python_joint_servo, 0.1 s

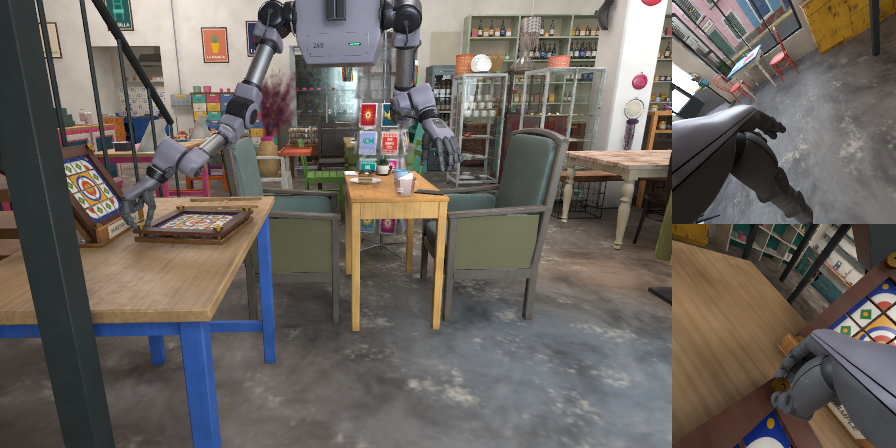R joints 17 16 50 -20 -48 69, 506 -518 834, 0 0 -100, 51 -86 0, 18, tips 14 30 124, 22 61 126, 5 63 125, -12 42 56, -28 40 51. L joints -33 -1 133 -19 -67 32, 281 320 983, 0 0 -100, -86 -50 0, 96, tips 15 12 123, 26 -105 124, 5 -106 125, -16 -106 122, -40 -102 103. Torso joints 619. Base. Camera 1601 232 1162, -95 -15 -27, -16 99 -1
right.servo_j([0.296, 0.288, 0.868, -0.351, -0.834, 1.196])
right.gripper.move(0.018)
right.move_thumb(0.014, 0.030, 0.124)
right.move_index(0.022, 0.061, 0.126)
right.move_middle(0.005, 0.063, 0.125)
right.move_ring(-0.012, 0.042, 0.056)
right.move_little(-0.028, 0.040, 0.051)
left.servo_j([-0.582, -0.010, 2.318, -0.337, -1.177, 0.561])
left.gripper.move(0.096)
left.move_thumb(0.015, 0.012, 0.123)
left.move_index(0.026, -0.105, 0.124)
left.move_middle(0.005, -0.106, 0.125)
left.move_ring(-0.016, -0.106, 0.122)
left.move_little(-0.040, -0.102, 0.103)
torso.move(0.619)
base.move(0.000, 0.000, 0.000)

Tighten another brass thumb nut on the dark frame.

right.servo_j([0.322, 0.274, 0.833, -0.396, -0.891, 1.307])
right.gripper.move(0.003)
right.move_thumb(0.019, 0.058, 0.113)
right.move_index(0.021, 0.044, 0.119)
right.move_middle(0.005, 0.049, 0.119)
right.move_ring(-0.012, 0.042, 0.057)
right.move_little(-0.027, 0.040, 0.051)
left.servo_j([-0.585, -0.010, 2.319, -0.337, -1.175, 0.561])
